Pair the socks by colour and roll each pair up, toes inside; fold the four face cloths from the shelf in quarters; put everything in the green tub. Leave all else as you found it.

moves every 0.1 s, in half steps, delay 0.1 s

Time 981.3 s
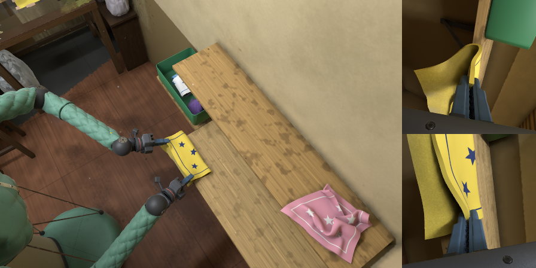C564 R483819351564535568524406525003e364831224 L454819395590535527533406510003e295792441

L499498498
R499496498 L499498498
hold
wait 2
R497498497 L496498498e505496503
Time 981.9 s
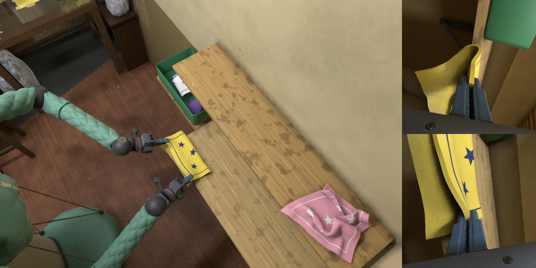C564 R482819351564534569524406525003e363831224 L453819395590534527533406510003e294792441

R495498497 L493498495500500497500
R490500495502500499500 L490500495
R488502495 L485502495
R486502493503500497500 L482502494502500496500
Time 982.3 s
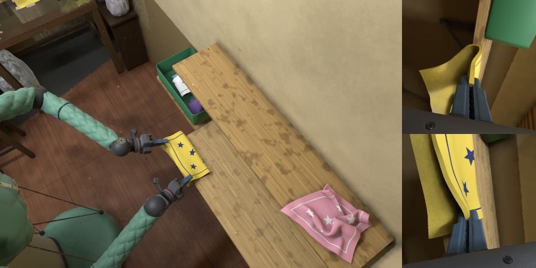C564 R481820350564534569523406524003e362831223 L452820394590534527532406510003e293792441

R485502495 L482502494
R485504492502500496500 L482502494
R486502493 L485502495502500499500
R490502495 L488502495
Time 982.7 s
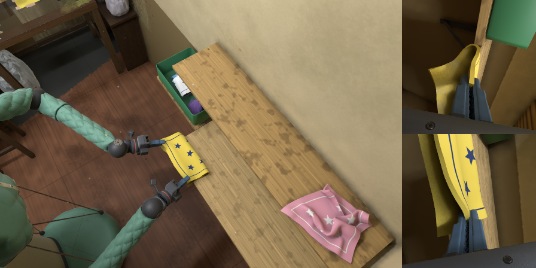C564 R478821349565532569521405523003e359831222 L448821394591532527531405509003e290793441

R495500497 L492500497500500497500
R497500497
R497498497
hold
